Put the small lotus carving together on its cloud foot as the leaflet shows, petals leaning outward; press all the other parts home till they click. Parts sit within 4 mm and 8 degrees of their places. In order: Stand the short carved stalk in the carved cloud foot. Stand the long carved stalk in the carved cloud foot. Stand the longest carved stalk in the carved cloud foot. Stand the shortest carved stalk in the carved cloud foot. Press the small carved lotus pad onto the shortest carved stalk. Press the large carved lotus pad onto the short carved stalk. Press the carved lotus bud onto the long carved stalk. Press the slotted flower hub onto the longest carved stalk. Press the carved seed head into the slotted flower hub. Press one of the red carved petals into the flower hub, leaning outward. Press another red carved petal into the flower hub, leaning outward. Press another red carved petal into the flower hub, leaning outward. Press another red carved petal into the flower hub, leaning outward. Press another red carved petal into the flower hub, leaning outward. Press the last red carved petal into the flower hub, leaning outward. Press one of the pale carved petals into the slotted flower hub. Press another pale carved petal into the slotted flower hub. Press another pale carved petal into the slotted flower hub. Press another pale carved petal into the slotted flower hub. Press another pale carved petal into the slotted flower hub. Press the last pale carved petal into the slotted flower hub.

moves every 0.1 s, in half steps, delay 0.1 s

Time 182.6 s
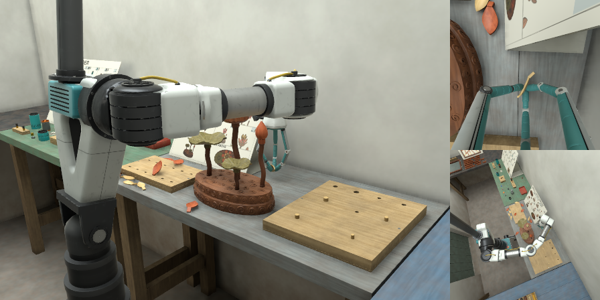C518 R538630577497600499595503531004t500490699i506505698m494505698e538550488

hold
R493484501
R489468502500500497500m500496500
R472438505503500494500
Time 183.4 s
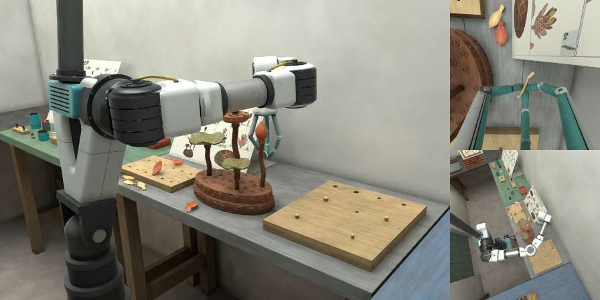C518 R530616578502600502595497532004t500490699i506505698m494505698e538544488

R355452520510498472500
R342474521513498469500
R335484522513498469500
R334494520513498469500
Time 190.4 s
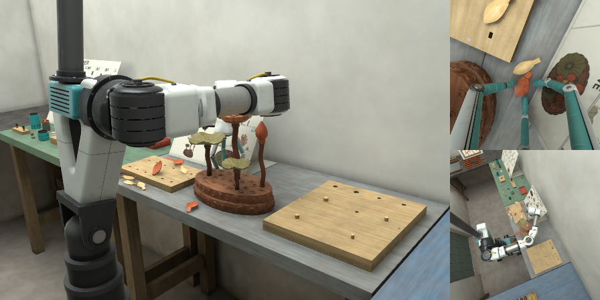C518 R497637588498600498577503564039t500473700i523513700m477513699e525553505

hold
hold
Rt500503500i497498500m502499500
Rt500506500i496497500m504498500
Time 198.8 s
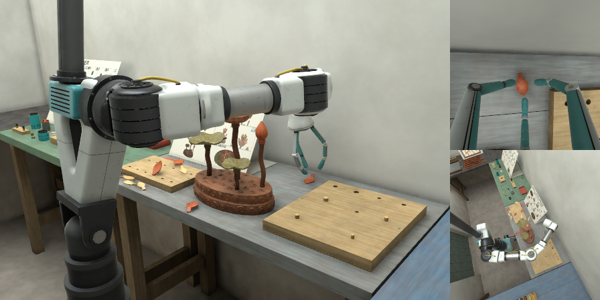C518 R568628570520598502522498403048t500469700i527515700m474515699e543547480

R503500500519582529500
R503504500516572526500
R503508500511554520500
R500510500507536513500
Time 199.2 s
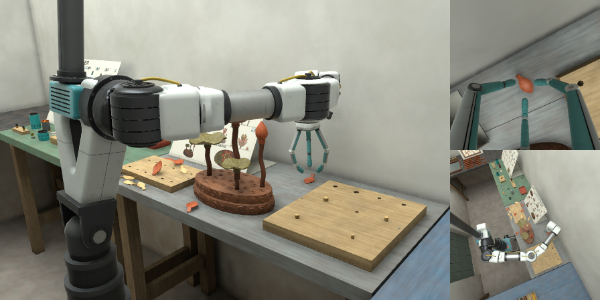C518 R568629570507600507477509403048t500469700i527515700m474515699e543550478

hold
hold
hold
hold
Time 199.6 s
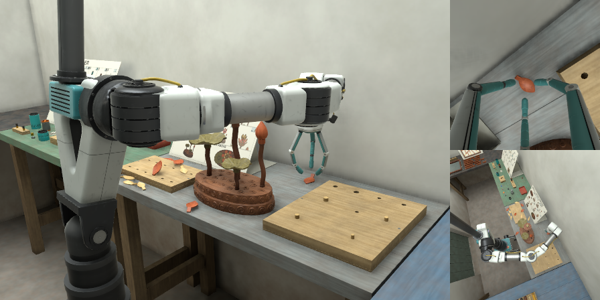C518 R568630570503600509466509407048t500469700i527515700m474515699e543552477

R497498500500508500500
R497500500500516500500
R496506501500524500500
R494514500500530500500
R494522500500528500500
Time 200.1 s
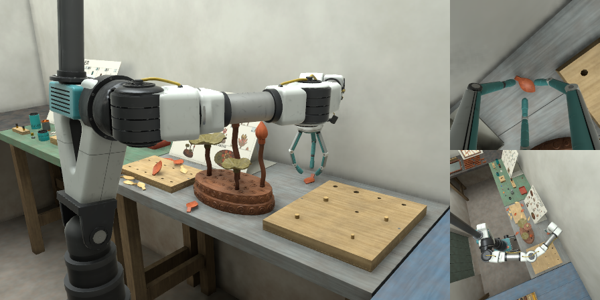C518 R568630570504600508459509409048t500469700i527515700m474515699e543552477

R496526498500522500500
R497524500500514500500
R497522500
R497516500
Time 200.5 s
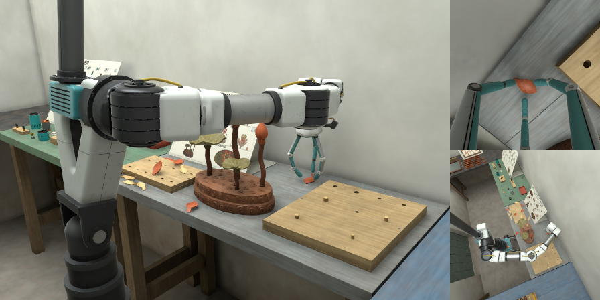C518 R568634570504600508447509416048t500469700i527515700m474515699e543554478

R497512500
hold
hold
hold
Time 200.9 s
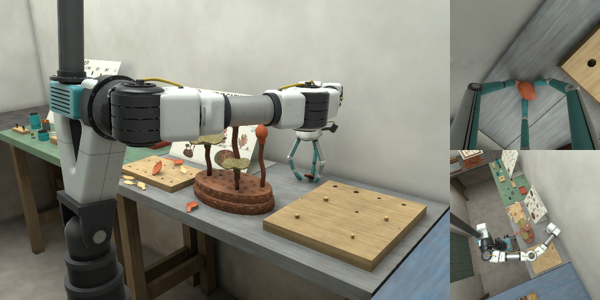C518 R568637570505600508446509416048t500469700i527515700m474515699e543555478

hold
Ri497498502m503498502
hold
Ri497498501m503498501
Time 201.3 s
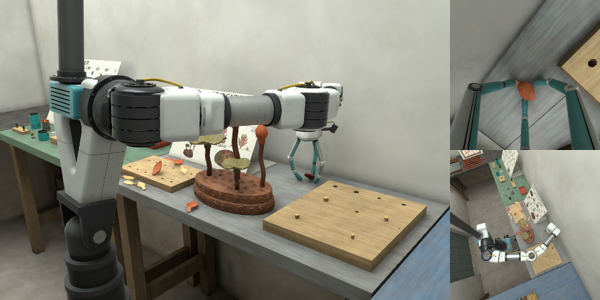C518 R568637570505600508446509416046t500469700i525515701m475514701e543556478

Ri495497500m505497500
Ri495497500m506497500
Ri495497500
Ri494497500m506497500
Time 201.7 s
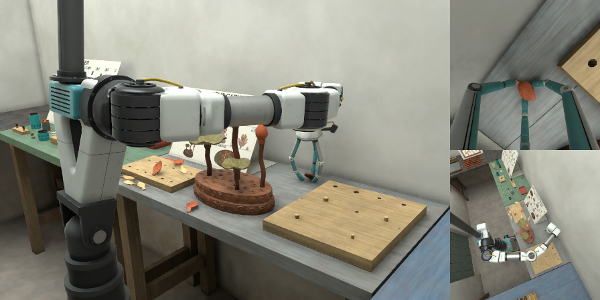C518 R568637570505600508446509416037t500469700i520511701m481511701e543556478

Ri494497500m506497500
Ri494497499m506497499
Ri493496499m507496499
Ri493496499m507496499
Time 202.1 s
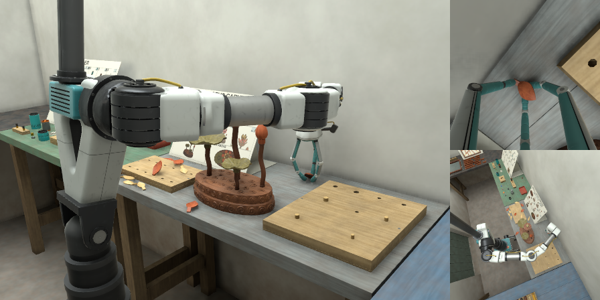C518 R568637570505600508446509416027t500469700i513508701m488507701e543556478

Ri494496499m505497499
hold
hold
R497496500
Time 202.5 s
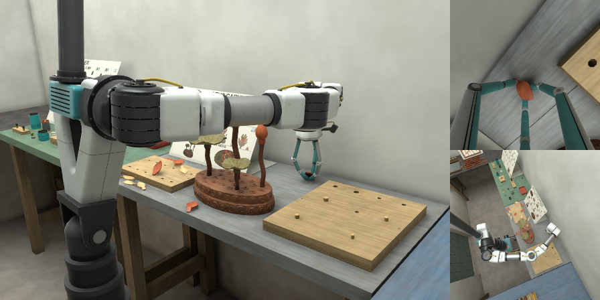C518 R568637570505600508446509416017t500469700i506503700m494504700e543556478

R497492500
R499488501
R500482503
R501476507
R505470512
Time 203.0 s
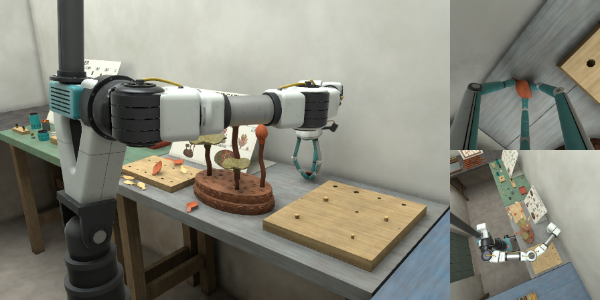C518 R568636571505600508446509416017t500469700i506503700m494504700e543555478

R508468517
R509468522
R512472525
R513478523
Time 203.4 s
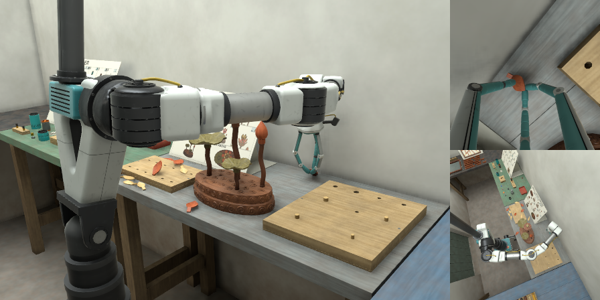C518 R569631573504600508446509416017t500469700i506503700m494504700e542553481

R509484519
hold
hold
hold
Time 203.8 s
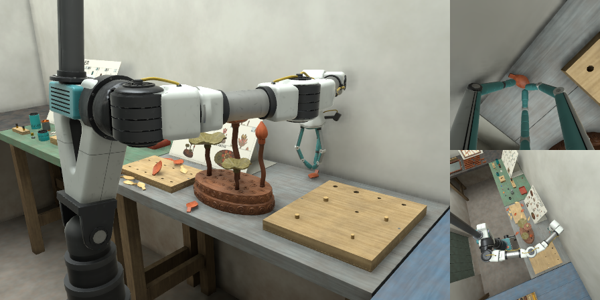C518 R571628576504600507446509416016t500470700i506503700m494504700e539552486

hold
R495498494503500497500t500503500i509505500m491505500
R490498490506502495500t500509500
R484500485513502491500t500504500i506504500m494504500
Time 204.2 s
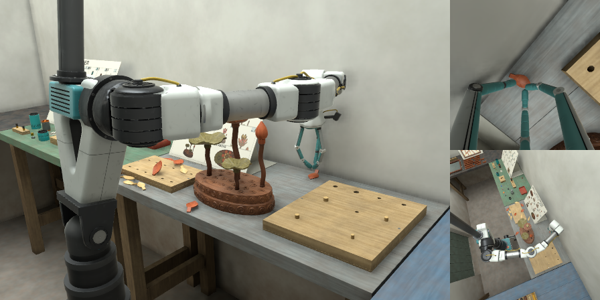C518 R571628576505600508446510416018t500471700i508504700m492504700e540552485

R482500484520502487500t500502499i496498498m504498498
R486502491529502481500t500502500i501501500m499500500e534500416
R493504501535504476500t500505500m498501500
R501504513542504472500
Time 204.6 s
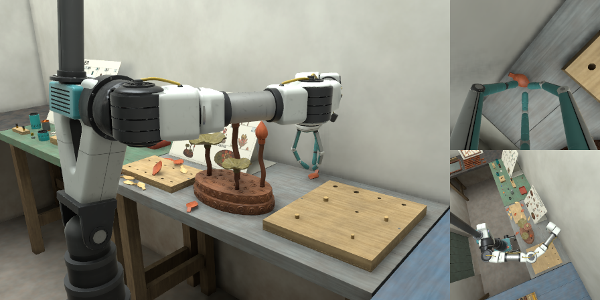C518 R570629575512598518446522418020t500477699i511506699m489507699e545552474

R506506521545504469500t500501500i499500500m501500500
R512508525545504472500t500505498i492495497m508496497
R510506526542502472500t500502500i501500500m499500500
R509506522535502479500i503501501
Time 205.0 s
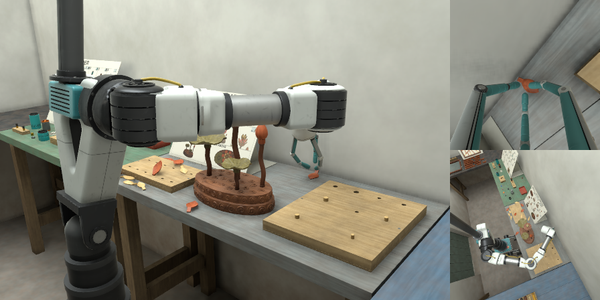C518 R573629579529587539450549428018t500481699i512507699m488507699e548552462

R504504516526502484500
R501500510516500491500i501501500
hold
R499498501
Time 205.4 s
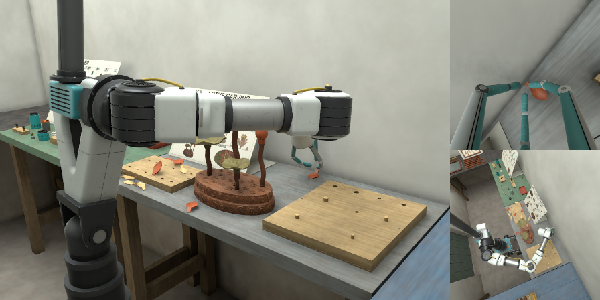C518 R575629583538576553455565438021t500483699i515508700m485508699e549555457

hold
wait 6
R499500501
R501502504
R504504507500498500500
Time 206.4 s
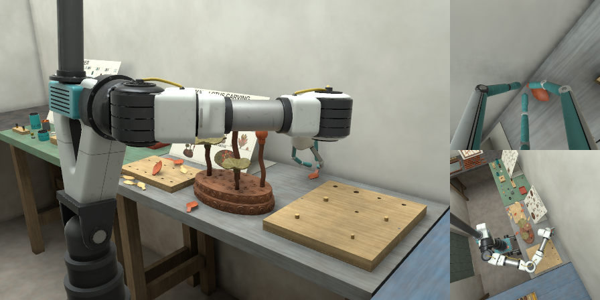C518 R575629583538575554456566439021t500483699i515508699m485508699e549555457

R505506509500496500500
R505508506
R505510506
R503510506500498500500
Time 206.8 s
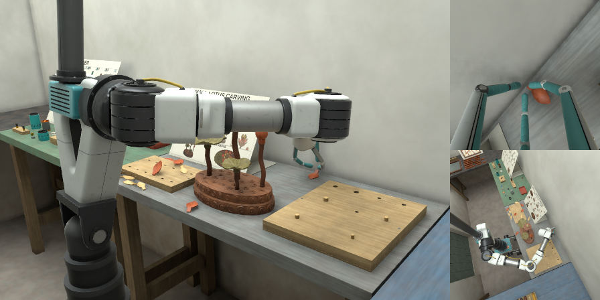C518 R576631585537576554457565438021t500483699i515508699m485508699e549556458

R503510506
R501510504499498499500
R500512503
R500514503
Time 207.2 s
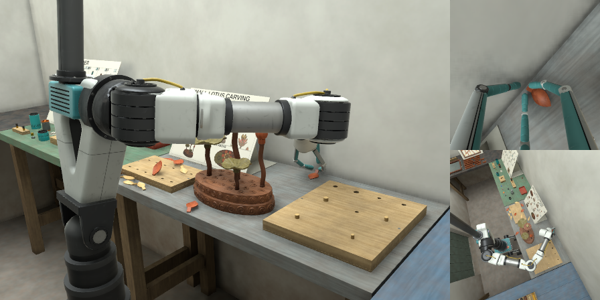C518 R577633585537576554457565437021t500483699i515508699m485508699e549557459

R499514501500498500500
R499512501
R497510500
R497506500
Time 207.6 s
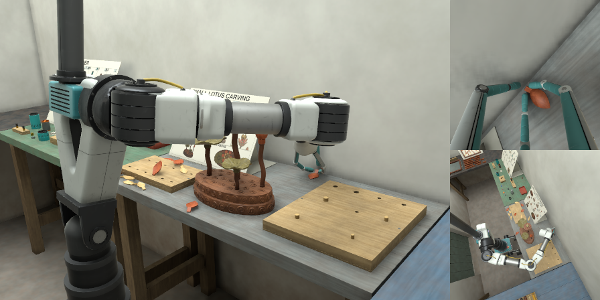C518 R577635586536576554458565437021t500483699i515508699m485508699e549559459

hold
R497500500
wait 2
Ri497498501m504498501
hold
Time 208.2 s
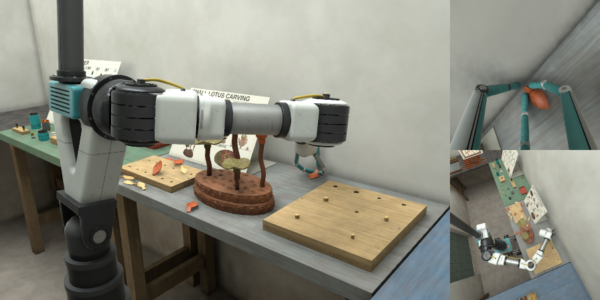C518 R577636586536576554458565437021t500483699i515508699m485508699e548559459

Ri496498501
Ri495497500m505497500
Ri494497499m506497499
Ri493497498
